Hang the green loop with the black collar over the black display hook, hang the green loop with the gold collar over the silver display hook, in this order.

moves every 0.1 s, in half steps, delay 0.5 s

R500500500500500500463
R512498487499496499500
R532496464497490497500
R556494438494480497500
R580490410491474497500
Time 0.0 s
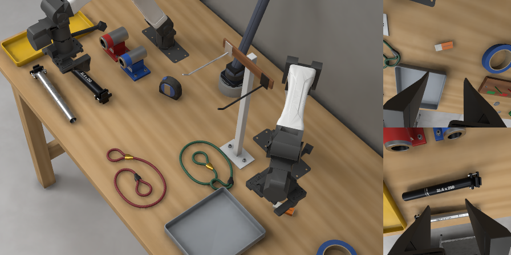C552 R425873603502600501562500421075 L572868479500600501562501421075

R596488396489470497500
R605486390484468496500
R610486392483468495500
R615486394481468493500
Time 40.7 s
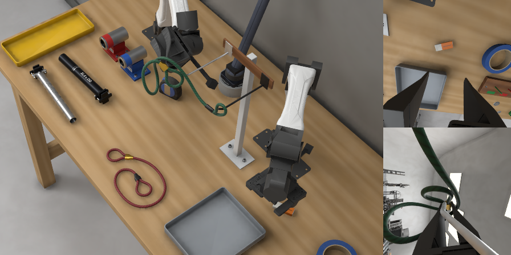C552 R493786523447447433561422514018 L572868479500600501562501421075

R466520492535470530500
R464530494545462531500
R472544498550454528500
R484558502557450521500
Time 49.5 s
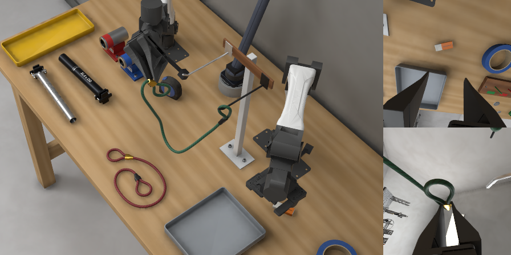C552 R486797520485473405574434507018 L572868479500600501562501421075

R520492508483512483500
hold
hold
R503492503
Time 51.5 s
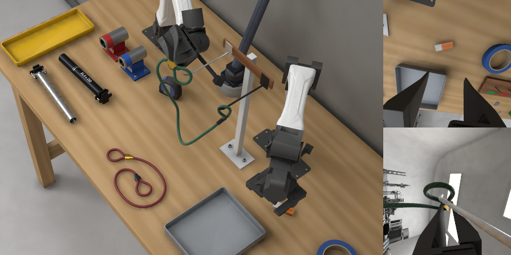C552 R498789529448448432561422513018 L572868479500600501562501421075

R523518525489482456500
R520518522490486458500
R519516518491488463500
R515512514492492470500
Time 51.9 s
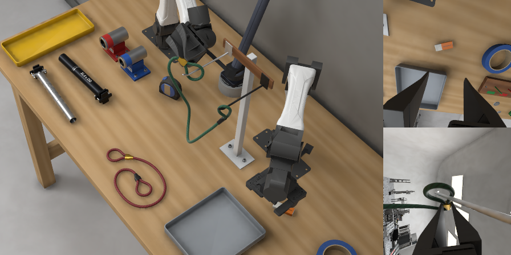C552 R505792534450452428551416521018 L572868479500600501562501421075

R509504511
R503500508495498490500
hold
hold
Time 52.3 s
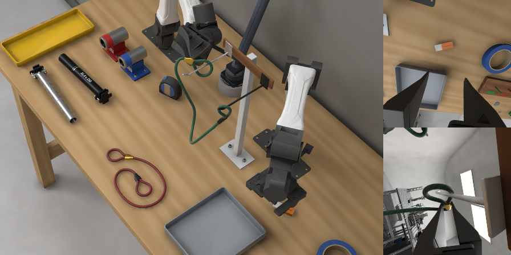C552 R509796538447460425526408530018 L572868479500600501562501421075

hold
hold
hold
hold
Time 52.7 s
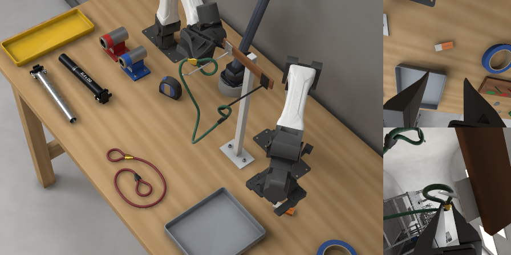C552 R511798539445464425514407534018 L572868479500600501562501421075

hold
R500496506499500499524
hold
hold
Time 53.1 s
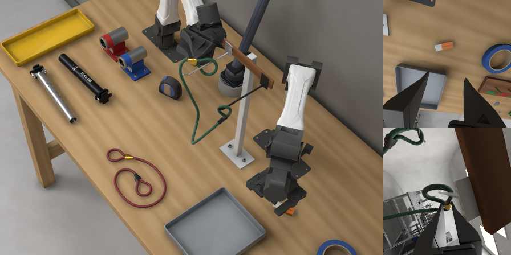C552 R511798539445464425514407534018 L572868479500600501562501421075

hold
R499498504
R495506511501500496500
R491516524507500493500
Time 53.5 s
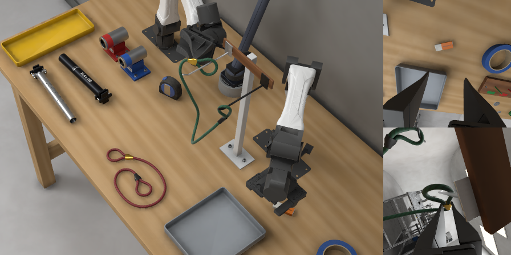C552 R511798539445464425514407534025 L572868479500600501562501421075

R481530537511500488500
R477540547515500487500
R475548553518500487500
R475552556519500485500
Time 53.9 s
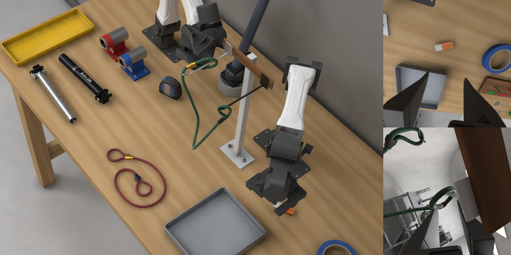C552 R511798539445464425514407534042 L572868479500600501562501421075

R473556554519500485500
R475558553519500485500
R477552547518500490500
R483542539514500491500
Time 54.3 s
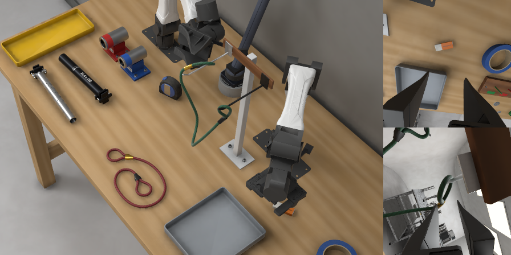C552 R509802544443472423509405528042 L572868479500600501562501421075

R488526524508500494500
R493514513506502497500
hold
hold
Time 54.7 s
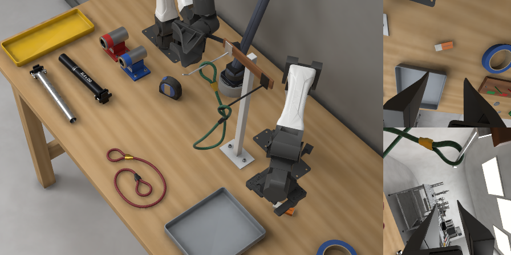C552 R505811553442485420500402518042 L572868479500600501562501421075

hold
hold
hold
hold
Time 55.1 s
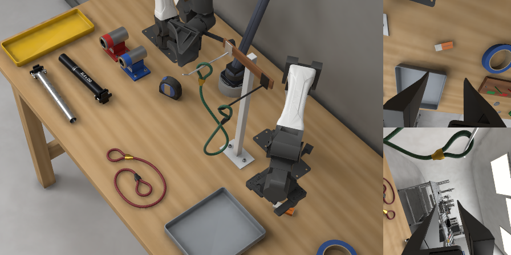C552 R503816558441493419496401511042 L572868479500600501562501421075

hold
hold
hold
hold
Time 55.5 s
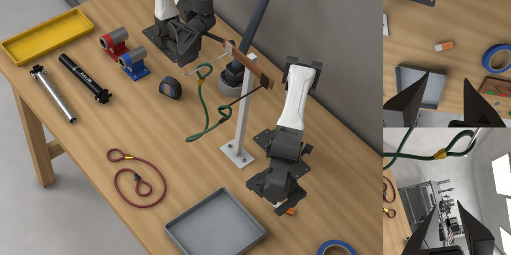C552 R503817558441494420497401510042 L572868479500600501562501421075

hold
hold
hold
hold
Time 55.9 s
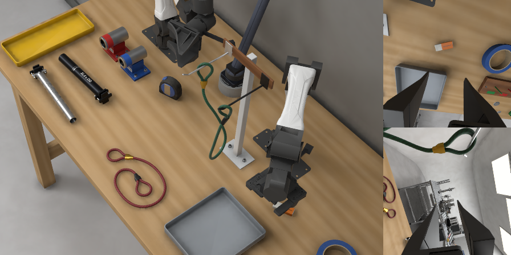C552 R503817558441494420497401510042 L572868479500600501562501421075

hold
hold
hold
hold
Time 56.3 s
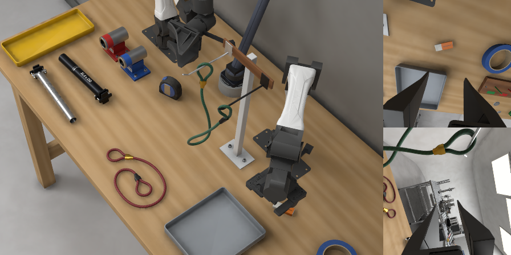C552 R503817558441494420497401510042 L572868479500600501562501421075

hold
hold
hold
hold
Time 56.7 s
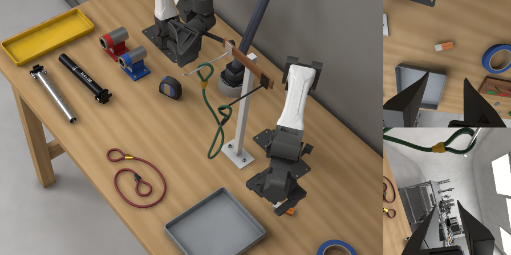C552 R503817558441494420497401510042 L572868479500600501562501421075

hold
hold
hold
hold
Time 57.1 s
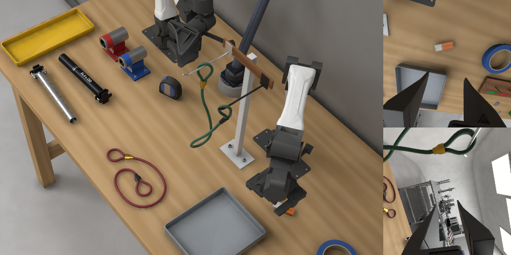C552 R503817558441494420497401510042 L572868479500600501562501421075

hold
hold
hold
hold
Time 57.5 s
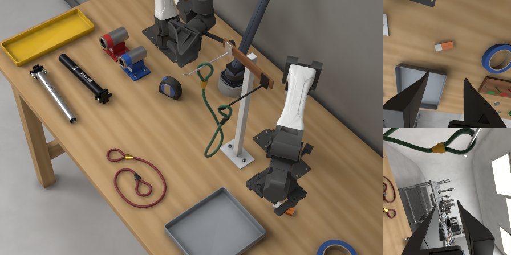C552 R503817558441494420497401510042 L572868479500600501562501421075

hold
hold
hold
hold
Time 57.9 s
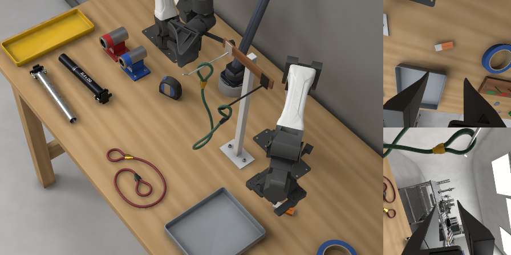C552 R503817558441494420497401510042 L572868479500600501562501421075

hold
hold
hold
hold
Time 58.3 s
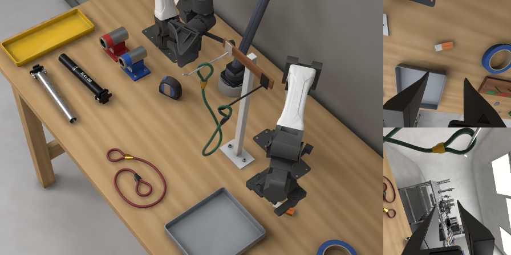C552 R503817558441494420497401510042 L572868479500600501562501421075

hold
hold
hold
hold
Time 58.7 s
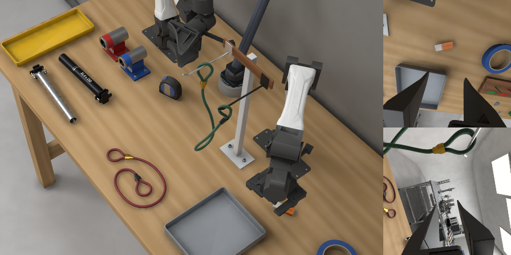C552 R503817558441494420497401510042 L572868479500600501562501421075

hold
hold
hold
hold
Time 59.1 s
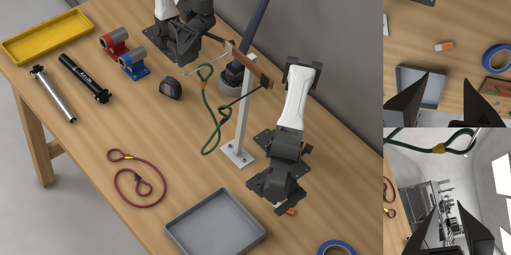C552 R503817558441494420497401510042 L572868479500600501562501421075

hold
hold
hold
hold
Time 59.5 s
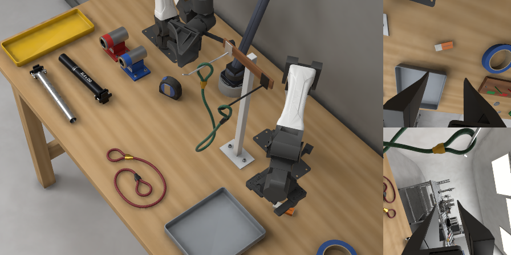C552 R503817558441494420497401510042 L572868479500600501562501421075

hold
hold
hold
hold
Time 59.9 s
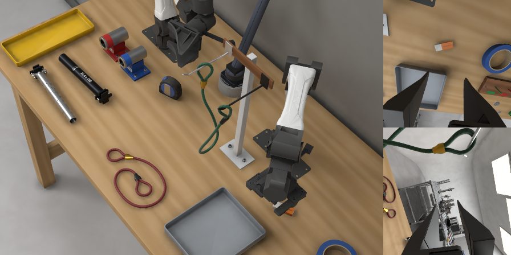C552 R503817558441494420497401510042 L572868479500600501562501421075

hold
hold
hold
hold
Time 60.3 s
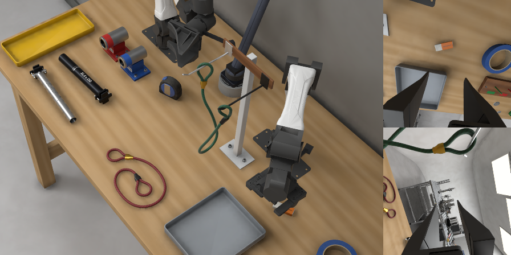C552 R503817558441494420497401510042 L572868479500600501562501421075

hold
hold
hold
hold
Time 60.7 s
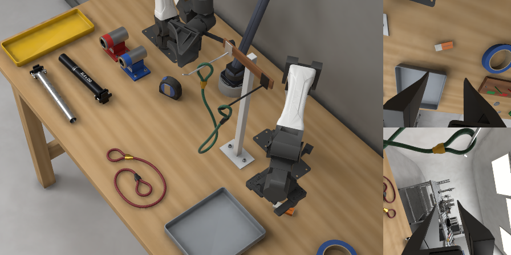C552 R503817558441494420497401510042 L572868479500600501562501421075

done
